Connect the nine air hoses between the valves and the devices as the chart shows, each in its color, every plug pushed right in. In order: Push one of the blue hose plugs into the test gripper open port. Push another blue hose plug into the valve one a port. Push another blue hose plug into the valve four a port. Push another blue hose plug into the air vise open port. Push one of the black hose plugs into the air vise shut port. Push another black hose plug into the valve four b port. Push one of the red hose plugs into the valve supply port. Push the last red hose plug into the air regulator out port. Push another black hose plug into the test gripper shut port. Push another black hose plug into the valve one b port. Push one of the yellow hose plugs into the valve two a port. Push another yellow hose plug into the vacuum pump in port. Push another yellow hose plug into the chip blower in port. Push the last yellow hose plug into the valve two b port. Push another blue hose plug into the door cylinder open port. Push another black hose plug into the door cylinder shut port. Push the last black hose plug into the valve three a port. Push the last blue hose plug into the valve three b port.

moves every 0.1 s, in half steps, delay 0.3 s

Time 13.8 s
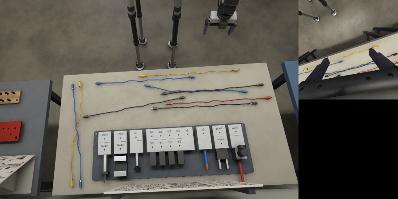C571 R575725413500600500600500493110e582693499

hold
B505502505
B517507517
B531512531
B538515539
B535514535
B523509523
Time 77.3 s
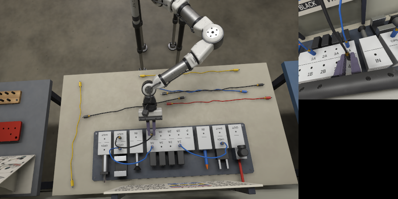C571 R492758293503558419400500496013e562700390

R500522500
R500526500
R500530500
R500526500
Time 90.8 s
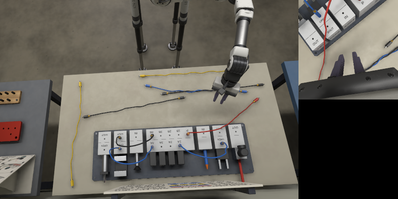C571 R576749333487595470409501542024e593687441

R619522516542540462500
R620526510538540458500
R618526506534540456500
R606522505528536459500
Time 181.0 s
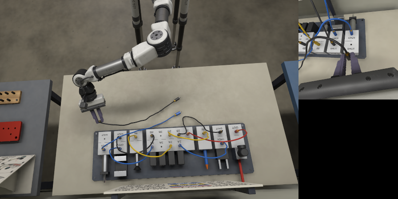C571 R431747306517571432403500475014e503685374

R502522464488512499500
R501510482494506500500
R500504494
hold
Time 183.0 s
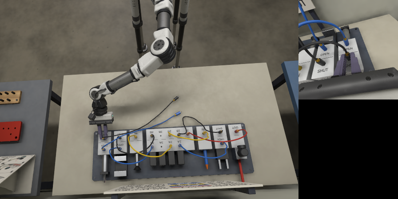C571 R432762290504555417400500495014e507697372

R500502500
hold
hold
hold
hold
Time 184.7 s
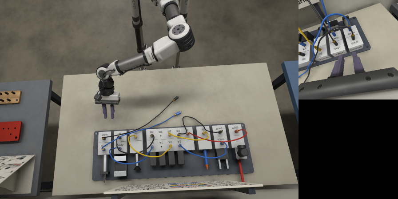C571 R443749315495572430400501508024e525680377

R615504556555532485504e576502544
R619508552555534481500e556508533
R622514550555536477500e537512522
R622520546553536473500e519512511
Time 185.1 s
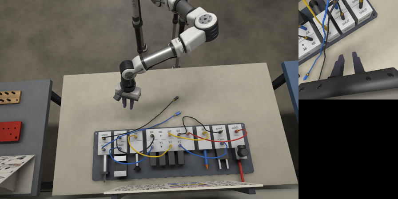C571 R466749328489593464405501530024e551679387

R624524540554536469500
R626526537552536465500
R622528532548536460500
R611528528542532462500
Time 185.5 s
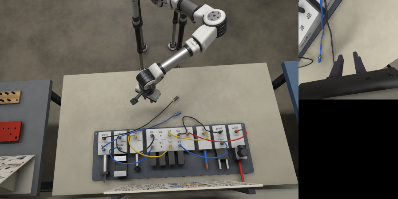C571 R492752338503600503416501555028e560681393

R595524521534528466500
R569518516523522473500
R544512510515514483500
R522506505507506490500
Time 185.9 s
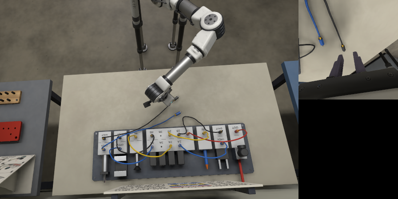C571 R517758345533589530432500574028e558682391

R506502500502502496500
hold
R500500500
R500502500
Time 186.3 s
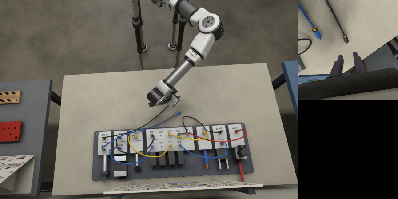C571 R525760347545582535439500579028e556683389

R502516502500498500500
R502532502
R502548502500496500500
R502556502500494500500
R504552502
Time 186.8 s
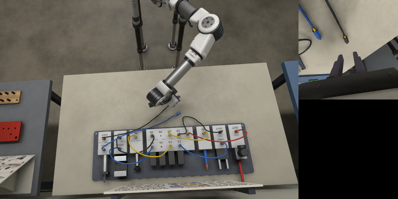C571 R525761347545582535439500579028e556684389

R502540502
R500532502
R500524500
R500514500
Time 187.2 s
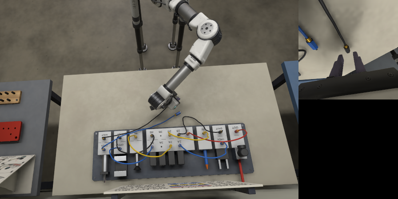C571 R525772347544582537436500577028e556690387

hold
R500504500500500500472
hold
hold
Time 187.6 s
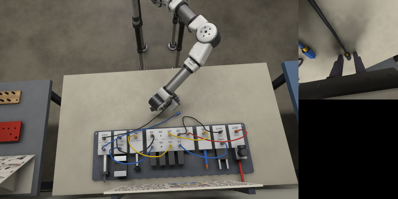C571 R526777347544582537436500577028e555693387

hold
hold
hold
hold
hold
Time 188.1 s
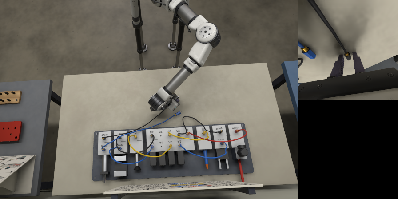C571 R525777347544582537436500577018e555693387

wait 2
R502490500498498502500
R502472500496496506500
R500442498491492510500
R498420494487490513500
R489416473479482523500
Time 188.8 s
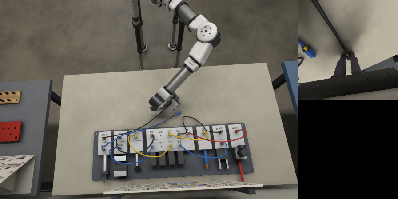C571 R526776347543582536436500577014e556692387

R478424453468474530500
R471440436460468534500
R468456430456468534500
R466468428452468532500
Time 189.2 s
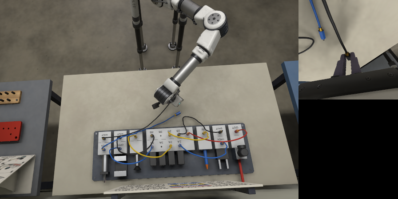C571 R524760343528592529428500569014e562684393

R464474428450468529500
R462476428449468527500
R464478428447468523500
R464482428445468519500
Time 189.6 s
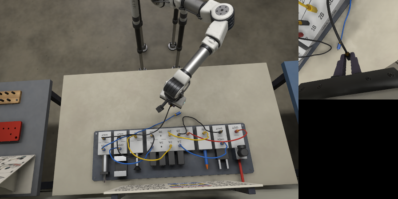C571 R517751329501600500413501549014e569681400

R464486428445468517500e508508504
R466494424445468513500e497514490
R470504420447470509500e485524475
R476520421454474506500
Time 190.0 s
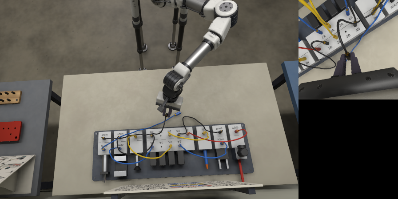C571 R509746313490591461404501526014e573682405

R484532421460480502500
R494540426468484500500
R499544434474486501500
R501536450482490499500
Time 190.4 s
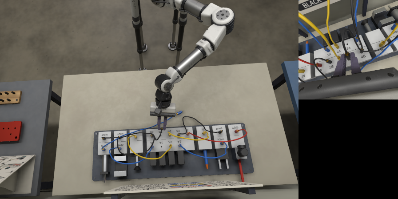C571 R503748296496571430400500506014e571687400

R502526466488494497500
R501512482
hold
R498502500498500500500
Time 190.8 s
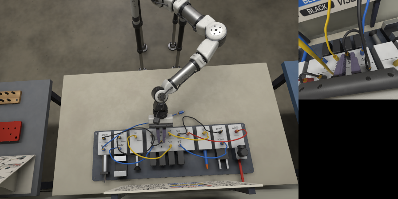C571 R503755283503559419400500497014e566700393

hold
hold
R500506494
R501512488e493500490
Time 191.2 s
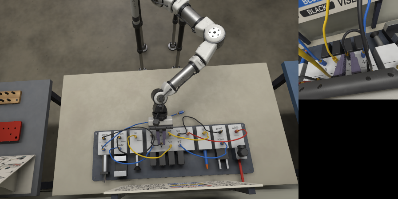C571 R503756282503557418400500496014e564703392

R501516488
R502514492
R500516498
R498518500
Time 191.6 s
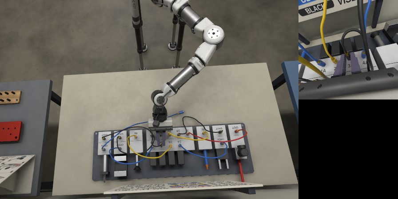C571 R503758280503557418400500496014e563703391

R500520500
R500522500
R500528500
R500532500
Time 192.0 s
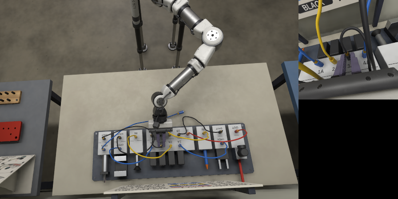C571 R503761280503557418400500496014e563705391

hold
R500524500
hold
hold
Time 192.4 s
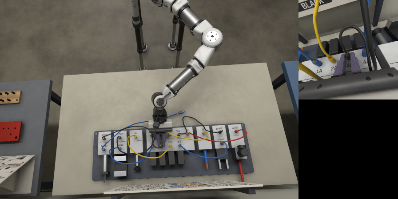C571 R503762280503555417400500496014e563708391

R500514500506500500514
R500504500506500500510
R500502500
hold
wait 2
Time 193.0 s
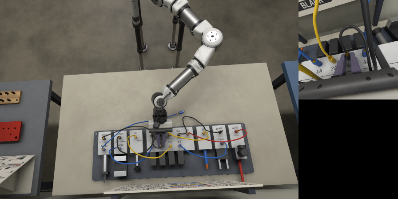C571 R503762280503557418400500496014e563707391

hold
hold
R499492512
R499480528e515482511
R500466548
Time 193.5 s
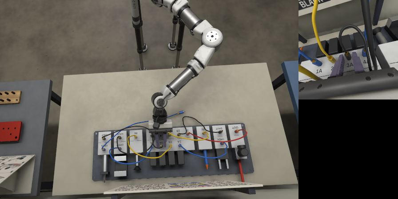C571 R503763280503557418400500496024e563707391

R499456564502500500500
R502456576508506500500e536452538
R508462583516514501500e540434548
R515472589530524498500e543422560
